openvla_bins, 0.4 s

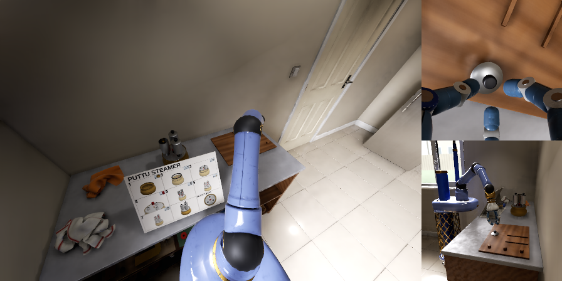R 280 16 988, 9 50 86, 93 -34 10, 30, tips 0 -24 147, 20 12 146, -20 11 147. Base. Camera 785, 0 -73 -68

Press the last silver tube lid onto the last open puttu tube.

135 130 131 127 129 129 54 128 128 128 128 128 128 128 128 128 128 128 128
